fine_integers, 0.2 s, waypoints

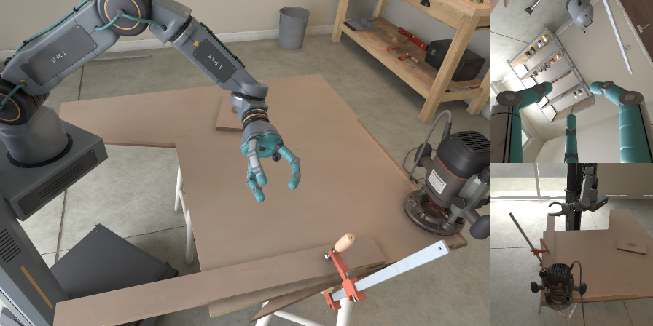R 137 -664 1058, -74 -62 -26, 11 -49 87, 66, tips 0 -41 147, 36 20 146, -36 20 146. Camera -314 -840 1553, 65 34 -67, 49 -87 3
13692,-66446,105796,18953,-3930,-9159,6632,0,-4140,14654,3573,2033,14631,-3560,2029,14631

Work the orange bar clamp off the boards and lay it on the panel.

14295,-70616,104652,18923,328,-9910,6640,0,-4140,14659,3531,2059,14638,-3528,2062,14638
